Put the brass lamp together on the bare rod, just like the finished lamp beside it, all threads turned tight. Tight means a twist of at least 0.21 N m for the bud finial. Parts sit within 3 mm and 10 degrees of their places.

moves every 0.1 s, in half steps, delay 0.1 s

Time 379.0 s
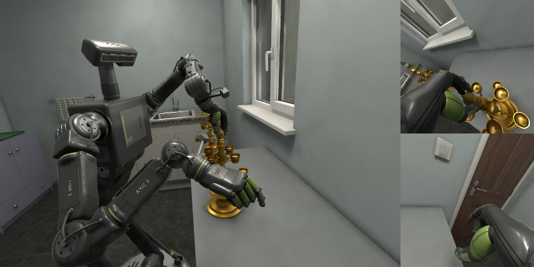C516 R526576356547588506575464444041t515508624i515585625m506543574r490540566l478539560e425584339 L516554436500600500430500428021t520471624i524434625m505436624r490459557l478459551e489484492

L499498502500566500500
L499498504500566500500t489470487
L499498504500554500500
L497498503498530499500t488470487
hold
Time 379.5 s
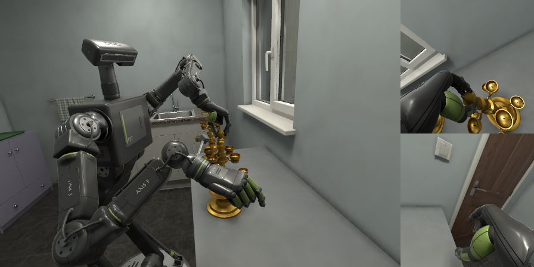C516 R526576356547588506575464444041t515508624i515585625m506543574r490540566l478539560e425584339 L517554436500600501404500472021t521471624i523434625m505435625r490457556l478458550e490485503

Lt486470487i499516495
hold
hold
hold
L496498505
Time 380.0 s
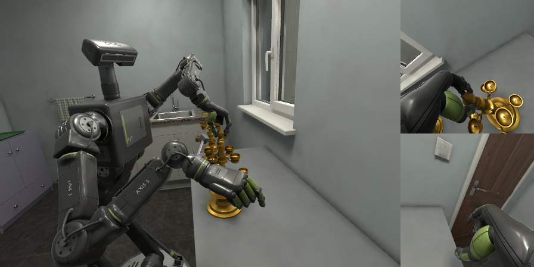C516 R526576356547588506575464444041t515508624i515585625m506543574r490540566l478539560e425584339 L516554436500600500403500475021t519471624i525434625m505435625r490457556l478458550e490485504

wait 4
L496498505
hold
hold
L496498505500526500500
L496498505500546500500e501506542
L496498505500536500500
hold
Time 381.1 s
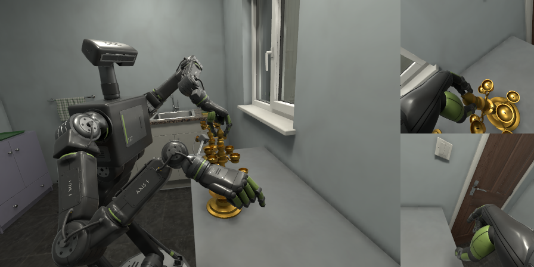C516 R526576356547588506575464444041t515508624i515585625m506543574r490540566l478539560e425584339 L516554436500600500400500493021t518470624i525434625m505434625r490457556l478458550e490485509

hold
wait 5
Lt493476491i498513496m501512496
Lt495491498i499505499m501504499
Lt500501500i500499500m500499500
Lt499503500i500497500m500497500
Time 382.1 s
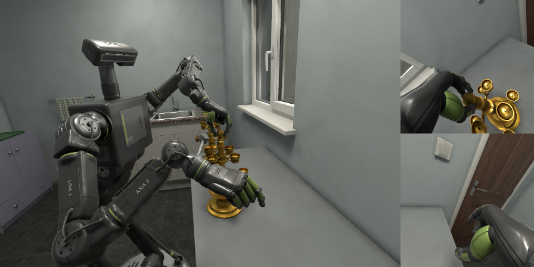C516 R526576356547588506575464444041t515508624i515585625m506543574r490540566l478539560e425583339 L516554437500600500400500495022t519471624i525433626m505434625r490457556l478458550e490485510

Lt499504500i500496500m500495500
Lt498513500i500489500m500488500r500501502l500501501
Lt498511500i499491499m501489500r500502506l501502505
Lt498507500i499495499m501495500r500501504l500502504
Li499500500m501500500r500501503l501501506
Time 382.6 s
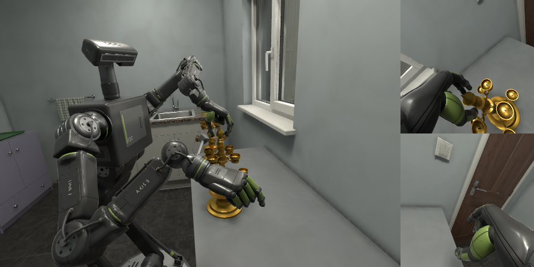C516 R526576356547588506575464444041t515508624i515585625m506543574r490540566l478539560e425583339 L516554437500600500400500496047t517483624i525422625m505421625r490459560l478460554e490485510

Lr500502504
L499496504t499500500l501500504
L499492504r500500502l500500502
L499486502r500500502
L497478501
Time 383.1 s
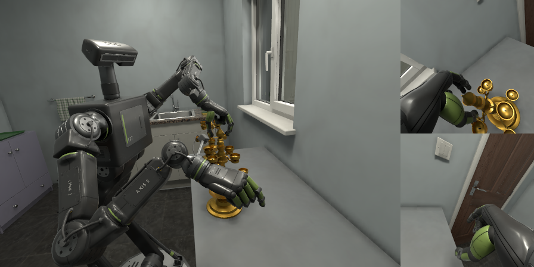C516 R526576356547588506575464444041t515508624i515585625m506543574r490540566l478539560e425583339 L516553437500600500400500496047t515484624i524422626m506422625r490460564l479461559e490485511

L497468503r500500501
L497458503
L497452503
L496448511497502501500
L493446523495504503500
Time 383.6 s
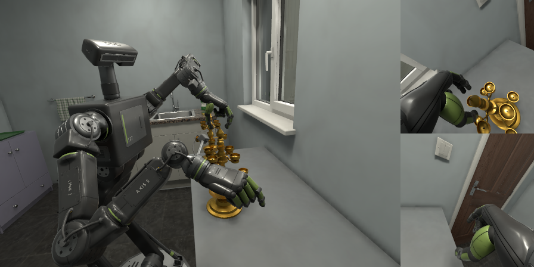C516 R526576356547588506575464444041t515508624i515585625m506543574r490540566l478539560e425583339 L516545437500600500400500496047t515484624i524422626m506422625r491460566l479461559e487483512

L484444543494504504500
L474442559492506506500e471494575
L470446572489512507500e468506593
L471454577487516508500e470524599
L475464572489516509500
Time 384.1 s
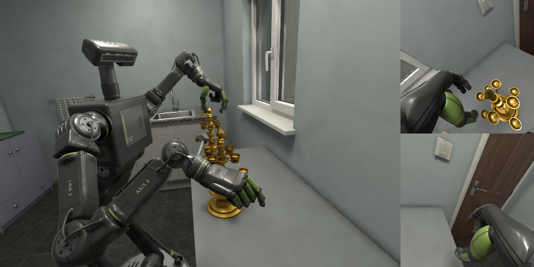C516 R526576356547588506575464444041t515508624i515585625m506543574r490540566l478539560e425584339 L511530448496600493400496503047t515484624i524422626m506422625r491460566l479461559e481482529

L476472560491514508500
L482480542494512506500
L486486529496510505500
L491492516
hold
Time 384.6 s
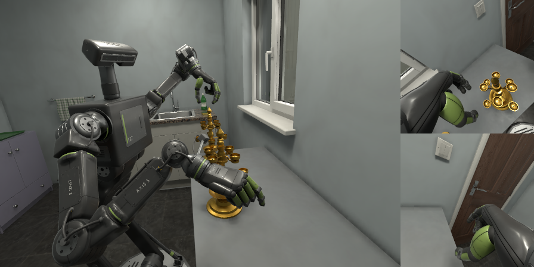C516 R526576356547588506575464444041t515508624i515585625m506543574r490540566l478539560e425584339 L506523462488598486402490516047t515484624i524422626m506422625r491460566l479461559e475489547

hold
hold
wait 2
L498498499
hold
hold
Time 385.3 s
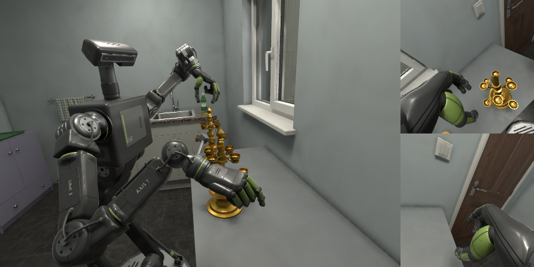C516 R526576356547588506575464444041t515508624i515585625m506543574r490540566l478539560e425584339 L505523463487598486402490516047t515484624i524422626m506422625r491460566l479461559e475489548

hold
hold
hold
hold
hold
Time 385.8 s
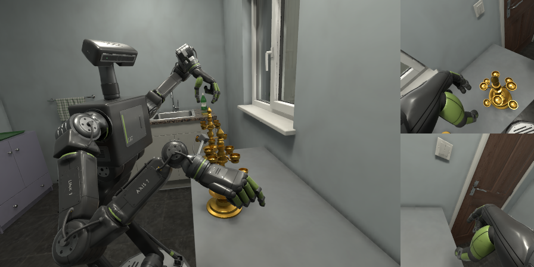C516 R526576356547588506575464444041t515508624i515585625m506543574r490540566l478539560e425584339 L505523462487598486402490516047t515484624i524422626m506422625r491460566l479461559e475489548

hold
hold
hold
hold
hold
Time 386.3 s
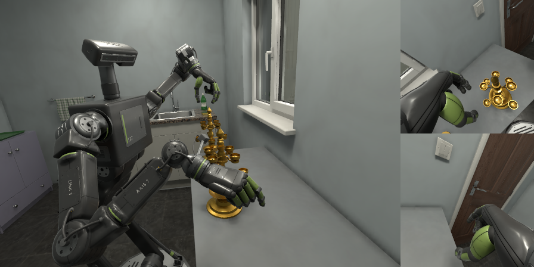C516 R526576356547588506575464444041t515508624i515585625m506543574r490540566l478539560e425584339 L505523462487598486402490516047t515484624i524422626m506422625r491460566l479461559e475489548

done
